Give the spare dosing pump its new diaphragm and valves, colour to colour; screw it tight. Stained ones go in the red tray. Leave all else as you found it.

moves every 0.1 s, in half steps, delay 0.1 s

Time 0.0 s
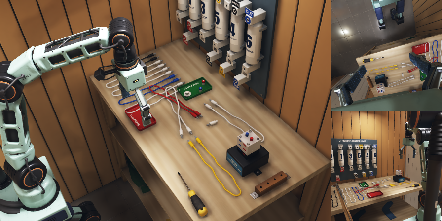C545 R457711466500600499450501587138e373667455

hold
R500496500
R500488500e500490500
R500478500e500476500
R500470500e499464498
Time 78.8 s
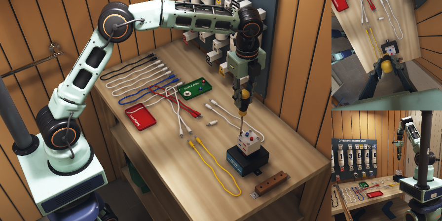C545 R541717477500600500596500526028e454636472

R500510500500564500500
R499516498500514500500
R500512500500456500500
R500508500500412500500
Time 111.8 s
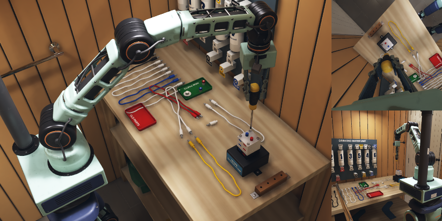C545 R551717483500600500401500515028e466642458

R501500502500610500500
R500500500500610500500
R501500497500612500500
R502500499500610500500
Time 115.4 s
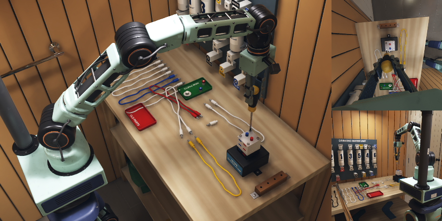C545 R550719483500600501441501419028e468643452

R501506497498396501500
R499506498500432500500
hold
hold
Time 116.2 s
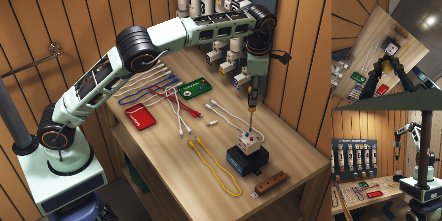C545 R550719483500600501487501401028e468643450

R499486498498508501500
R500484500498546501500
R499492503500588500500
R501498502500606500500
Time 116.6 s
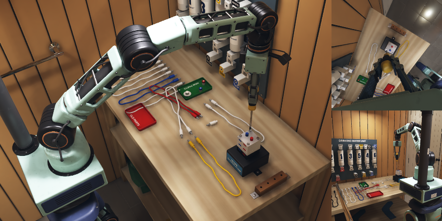C545 R550717483500600500464500407028e468643451

R501500502500610500500
R503500501498610501500
R501500502498608501500
R500500500500612500500
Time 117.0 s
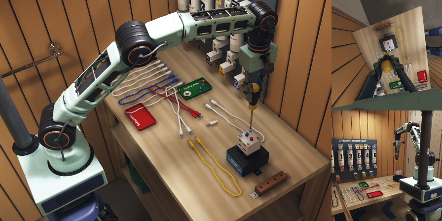C545 R551717483500600500404500474028e467643456

R500500500500610500500
R502498499500610500500
R502500499498610501500
R500500500498610501500
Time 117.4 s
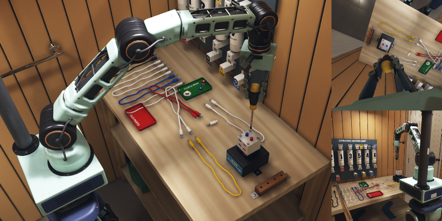C545 R551717483500600500411500545028e466642459

R500500500500610500500
R502500499500612500500
R499500498500612500500
R499500498500610500500
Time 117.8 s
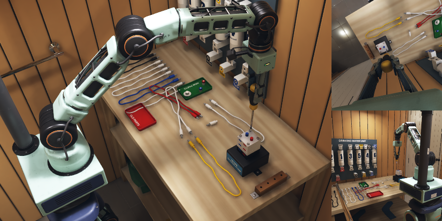C545 R551717483500600500484500599028e465642463

R499498498500610500500
R499498498498610501500
R500500500498610501500
R498502501500612500500
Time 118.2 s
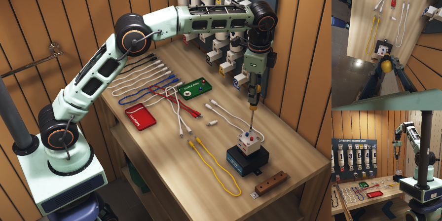C545 R551717483500600500562500578028e464643467

R497502499500610500500
R497502499500610500500
R498504501500602500500
R500510500500562500500
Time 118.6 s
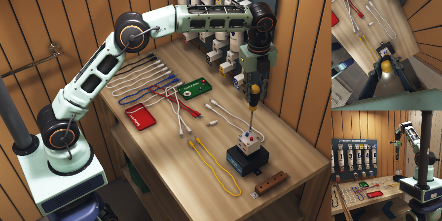C545 R550717483500600500599500517028e463643470

R500516500500512500500
R500512500500456500500
R500508500500412500500
R500508500500394500500
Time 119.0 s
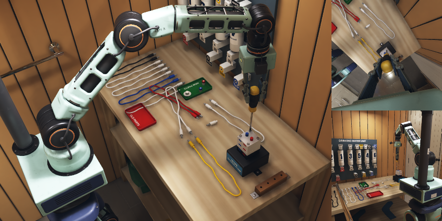C545 R550719483500600500595500531028e463643470

R500508500500388500500
R499508498500388500500
R501508497499388503500
R502506499499386503500
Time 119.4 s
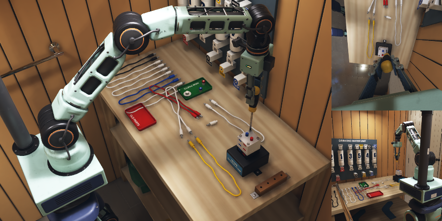C545 R550719483501600500541500591028e464642466

R499506498500386500500
R499506498500388500500
R499506498498388501500
R501506497498386501500
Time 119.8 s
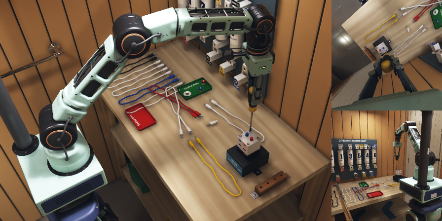C545 R550719483501600501468500595028e464641462

R501506497498388501500
R501506497498388501500
R501506497498388501500
R501506497498388501500
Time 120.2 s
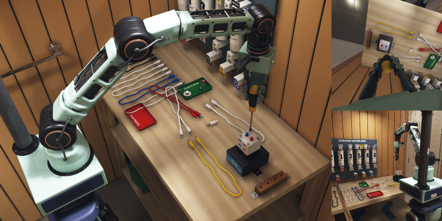C545 R550719483500600500409500541028e465642459

R501506497498386501500
R501506497500388500500
R501506497500386500500
R499506498498388501500
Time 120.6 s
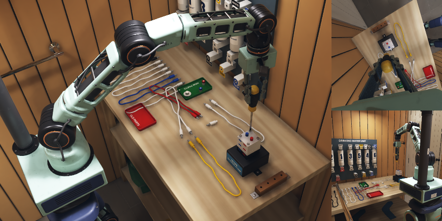C545 R550719483500600501409500459028e467642455

R499506498498388501500
R501506497500390500500
R500506496500394500500
R501506497500434500500
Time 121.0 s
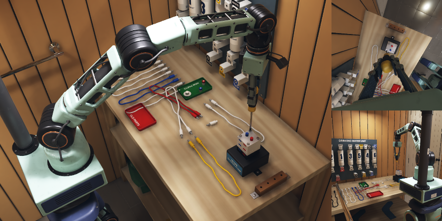C545 R550719483500600501477501403028e468643450

R501506497498476501500
hold
hold
R501482497
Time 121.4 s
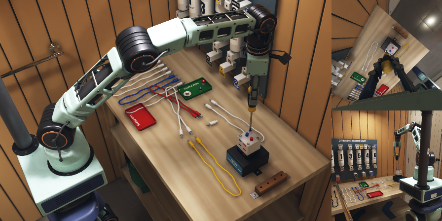C545 R550719483500600501487501401028e468643449

R499462494498502501500
R492466473500514500500
R485488450500528500500
R481498436500536500500
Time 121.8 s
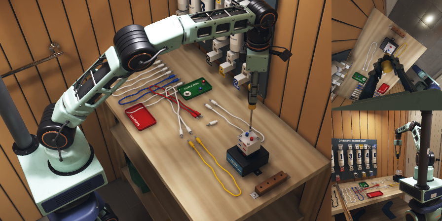C545 R549714477500600500477500403028e465640447

R483500442500542500500
R489500465500564500500
R497500488499590503500
R501500502499600503500
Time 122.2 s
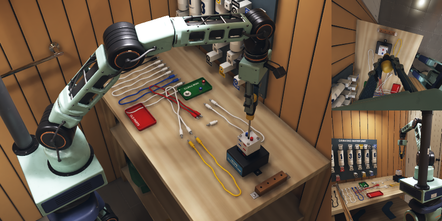C545 R546713468500600501441501419028e461636444

R502500504498602501500
R501498502499604498500
R501498502500604500500
R502500499500604500500
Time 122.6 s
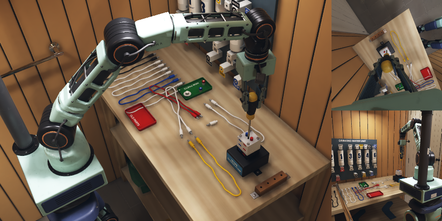C545 R547713469500600500400500494028e461636449

R504500498498602501500
R502498499498602501500
R500500500500604500500
R500500500500604500500
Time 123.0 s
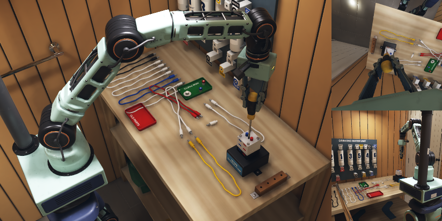C545 R547713469500600500419500558028e461636452

R502500499500604500500
R502500499500604500500
R499500498500604500500
R499500498500604500500
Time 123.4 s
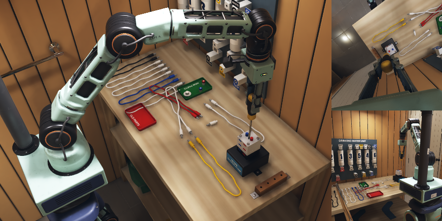C545 R547714469500600500494500600028e460636457

R499502498498602501500
R499504498498604501500
R500504500500604500500
R499504498500602500500
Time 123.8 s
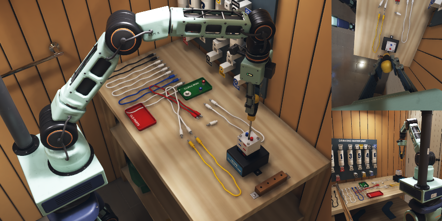C545 R547714469500600500566500575028e460637461

R499504498500602500500
R498504501500604500500
R498502501500604500500
R497502499500606500500
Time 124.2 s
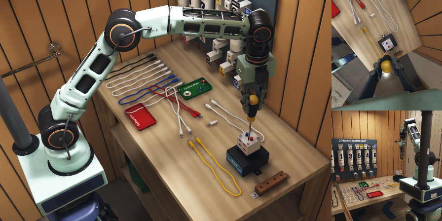C545 R547715468500600500600500506028e459637465

R497502499500602500500
R500502500498602501500e501510528
R500502500499596503500
R499502503500560500500
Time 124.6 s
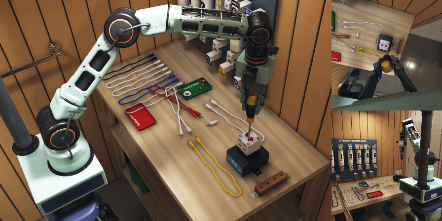C545 R547715468500600500582500443028e459638468

R500500500500522500500
hold
R500500500
R500502500
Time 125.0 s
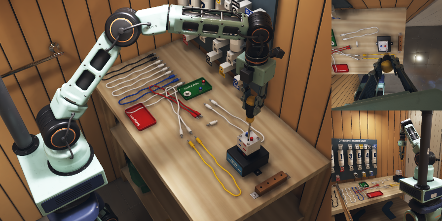C545 R547716468500600500570500429028e459639470

R500508500
R500516500
R500522500
R500520500500492500500
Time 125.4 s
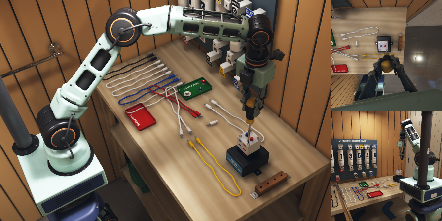C545 R547719468500600500570500429028e459639471

R500512500502454499500
R500510500500414500500
R500510500500394500500
R500510500500390500500
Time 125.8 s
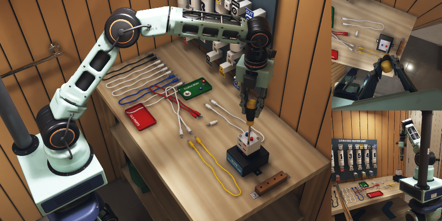C545 R547719468501600500597499475028e459638468

R499510498501390502500
R500510500501390502500
R500510500501388502500
R500508500500388500500
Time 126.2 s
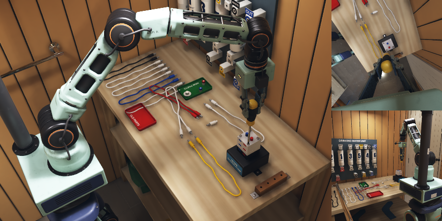C545 R547719468501600500584499554028e459637463

R499508498500388500500
R499508498501390502500
R499508498499388503500
R500508500499390503500
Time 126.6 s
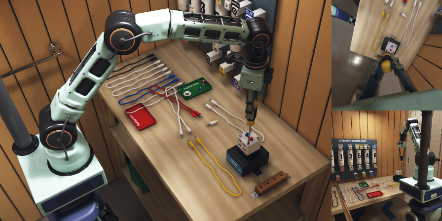C545 R547719468501600500517500599028e460636458

R499508498498388501500
R499508498501388502500
R499508498501390502500
R499508498498390501500
